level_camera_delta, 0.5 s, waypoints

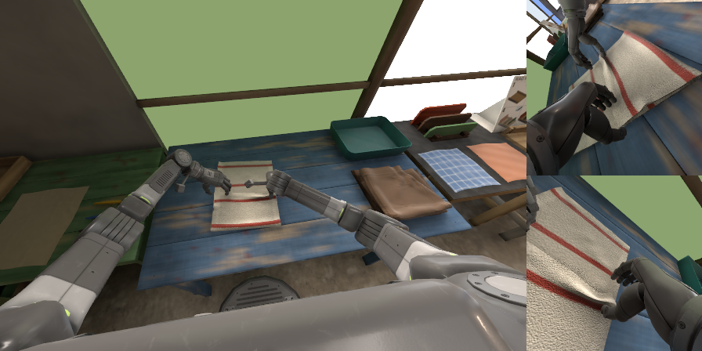R 33 671 443, -1 100 0, -4 0 100, 56, tips 15 9 124, 21 80 125, 4 80 125, -13 80 122, -28 83 110. L -200 671 426, 0 100 1, -100 0 -4, 54, tips 15 -14 124, 21 -84 125, 4 -82 125, -12 -81 122, -28 -83 110. Base. Head -8 52. Camera 1478, 0 79 61, 100 0 0

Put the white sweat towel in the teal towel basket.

R499476506500500500502t500502501i500503500m500503500r500503500l500503500 L497477499500500500503t500503500i500501500m500500500r500497500l500497500 B500500500 E499500
